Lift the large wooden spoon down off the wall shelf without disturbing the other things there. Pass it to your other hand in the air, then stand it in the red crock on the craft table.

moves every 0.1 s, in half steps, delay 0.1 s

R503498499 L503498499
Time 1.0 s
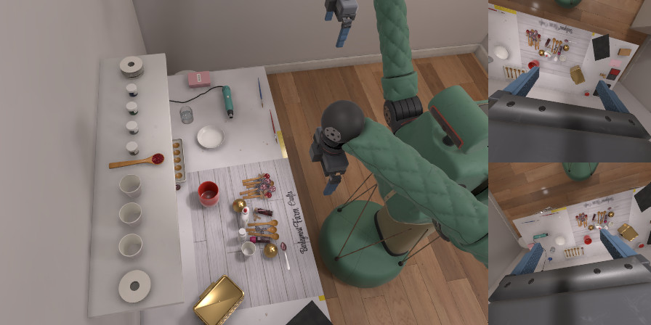C560 R577688476500600500517500401110e639693568 L560705363500600500517500401110e661685296

hold
hold
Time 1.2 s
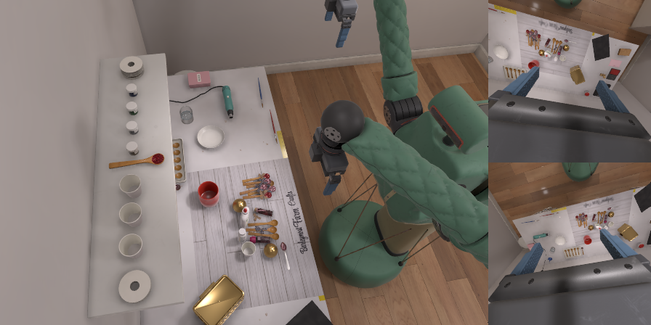C560 R577688476500600500517500401110e639693568 L560705363500600500517500401110e661685296

R505498497e492494500 L505498497e490496497
Re491488501 Le491490495
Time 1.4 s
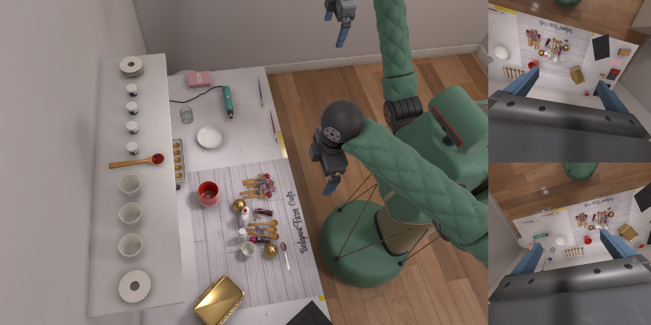C560 R577688476500600500517500401110e639693568 L560705363500600500517500401110e661685296

Re491486503 Le489486495
Re488488505 L503500499e489486495
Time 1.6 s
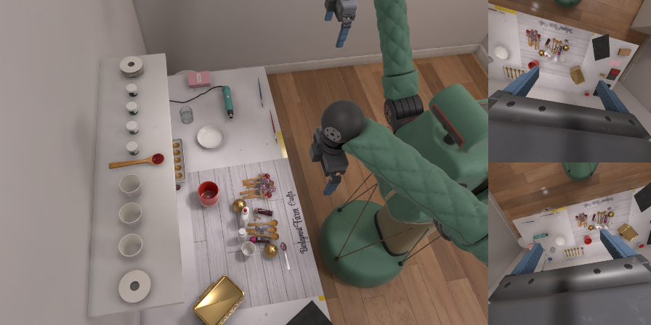C560 R577688476500600500517500401110e639691568 L560705363500600500517500401110e662684295

Re488486505 L503500499e487484494
Re489482507 Le488480492
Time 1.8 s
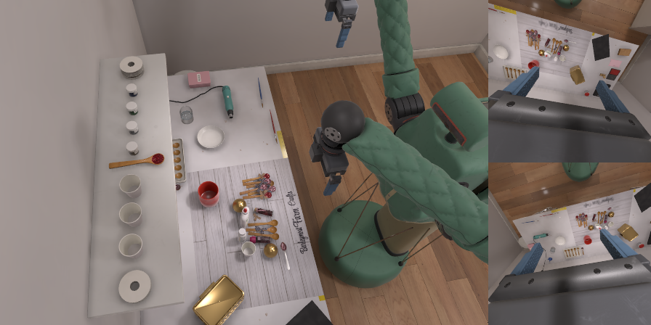C560 R577688475500600500517500401110e639690570 L560706363500600500517500401110e662682294

Re489480509 Le488478490
R504498499e489478509 Le488476490
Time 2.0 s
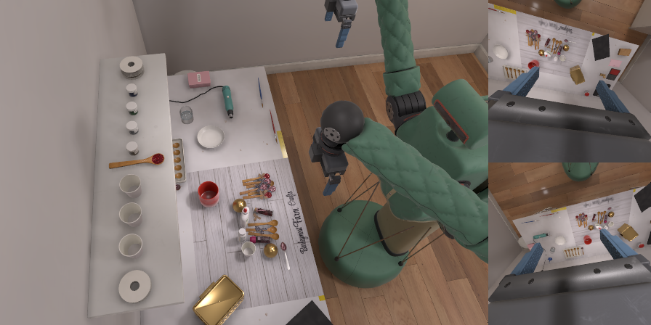C560 R577688476500600500517500401110e639688571 L560706363500600500517500401110e661680293

Re489476509 Le488474490
Re489474509 Le488472490
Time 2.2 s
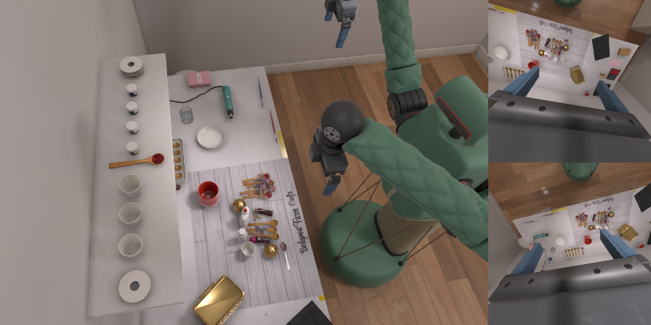C560 R577688476500600500517500401110e639686572 L560706363500600500517500401110e661677292

Re487474508 Le487472490
Re486474510 L503500499e487470490
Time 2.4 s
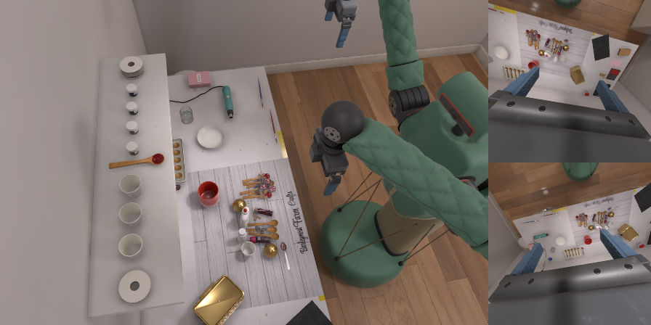C560 R577688476500600500517500401110e638683574 L560706363500600500517500401110e661674290

Re487474508 Le486470491
Re487474508 Le486472491
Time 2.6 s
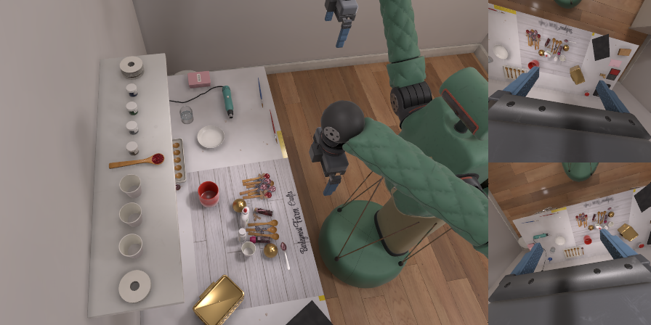C560 R577688476500600500517500401110e638680576 L560706363500600500517500401110e661670289

Re487474508 Le486474491
Re485474508 Le484472491
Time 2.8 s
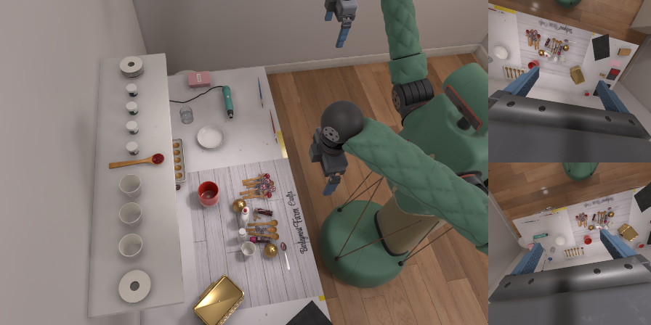C560 R577688476500600500517500401110e637678577 L560706363500600500517500401110e661667288

Re485472508 Le484472491
Re487472507 Le485470493
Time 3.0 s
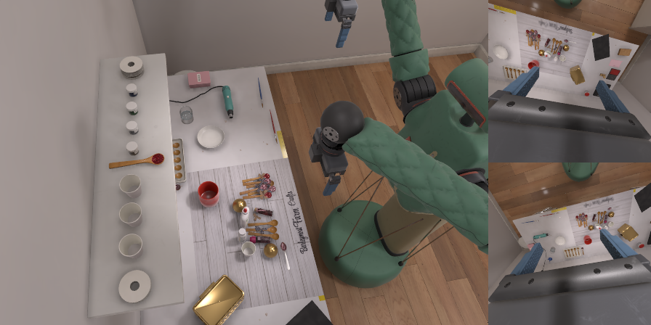C560 R577688476500600500517500401110e637675579 L560706363500600500517500401110e660664287

Re487474507 Le485472493
Re486474504 L504496499e483472493
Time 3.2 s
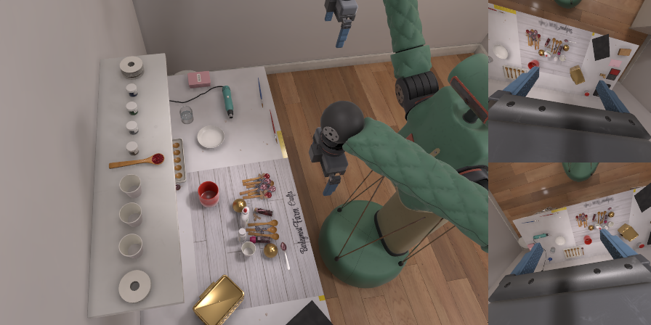C560 R577688476500600500517500401110e636672580 L560706363500600500517500401110e660660285

Re486470504 Le483470493
Re488470505 Le483470495
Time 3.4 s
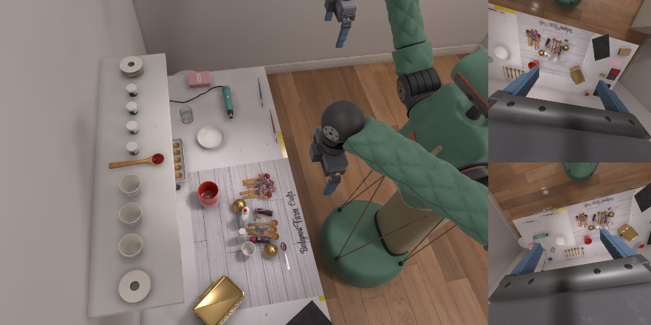C560 R577688476500600500517500401110e636669581 L560705363500600500517500401110e659657285

Re488470505 Le485470495
Re487476502 Le484474497
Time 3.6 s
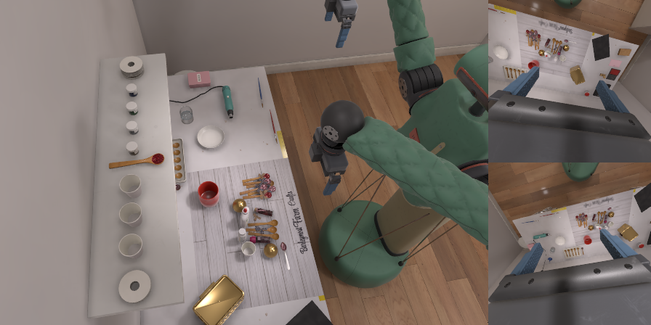C560 R577688476500600500517500401110e636666583 L560706363500600500517500401110e659653284

Re487482500 Le484482497
Re488486498 Le485488500
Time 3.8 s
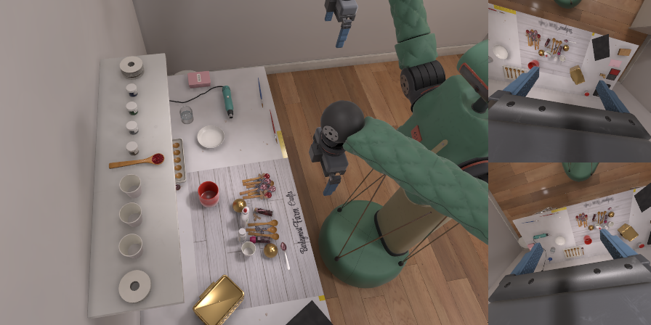C560 R577688476500600500517500401110e635663584 L560706363500600500517500401110e658650283

R503494497e489488496 Le487490500
Re489490496
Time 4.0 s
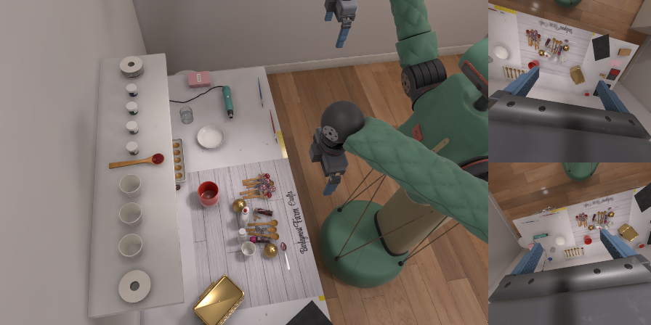C560 R577688476500600500517500401110e635662584 L560706363500600500517500401110e658648282

L503494497
R504496499
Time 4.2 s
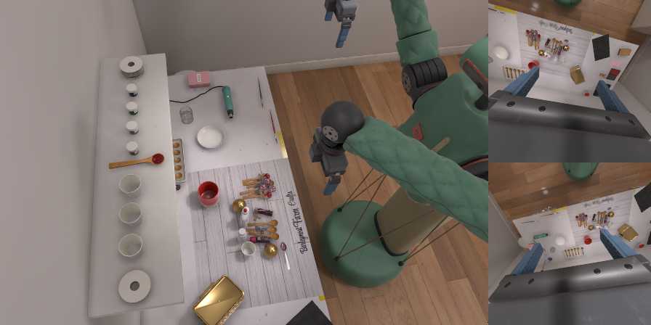C560 R577688476500600500517500401110e635661584 L560706363500600500517500401110e658647282

hold
hold
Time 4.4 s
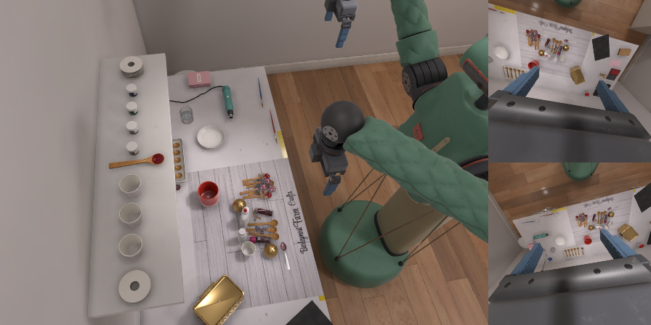C560 R577688476500600500517500401110e635661585 L560705363500600500517500401110e658647282

R482502484499500502466e458506487 L499502504503498503460e479512493
R460510469e424518476 L491508508507498504460e471524485
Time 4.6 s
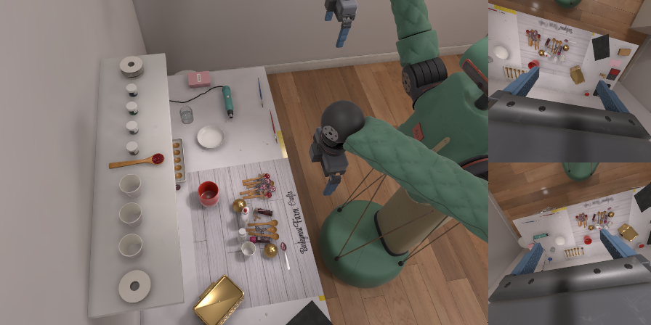C560 R577688475500600500517500401110e635661585 L560705363500600500517500401110e658647282

R438518456501500503500e415516465 L482514509511498505460e465536477
R429522451501500504500e432498456 L479514512513496506460e463546472
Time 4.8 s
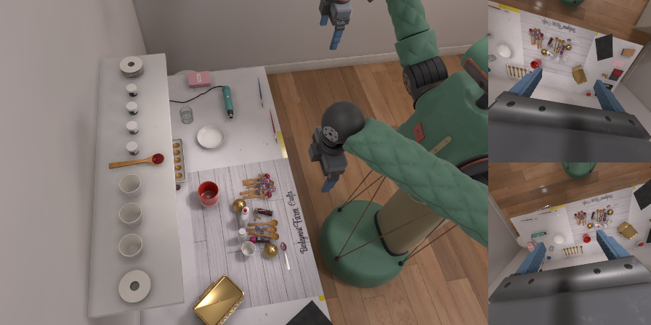C560 R571690472499600500517500401087e627663583 L558707364498600503518503402089e656649280

R425522445498500506500e445486449 L481516515514494509462e461550469
R427520444498500506500e444484445 L481516519515494511500e465542477
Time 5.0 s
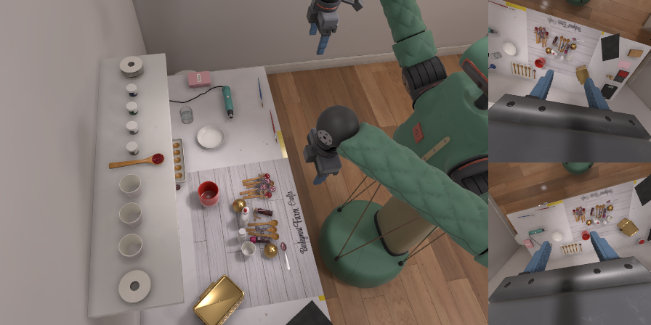C560 R562693466498600500517500401076e620663578 L555709366496600508519509402049e653654277

R427520446498500506500e441484440 L481516521517494512500e473530485
R422520446498500508500e441486435 L478518524519496512500e474524490
